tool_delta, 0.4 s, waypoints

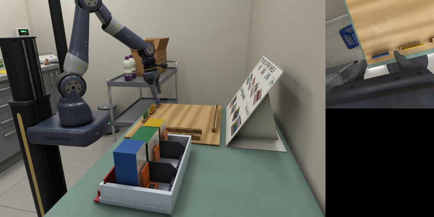R -40 314 1183, 20 98 -5, -25 0 -97, 75. Base. Camera 1254, -1 32 95, 100 3 0

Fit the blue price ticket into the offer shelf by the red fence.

R494500531500500500500
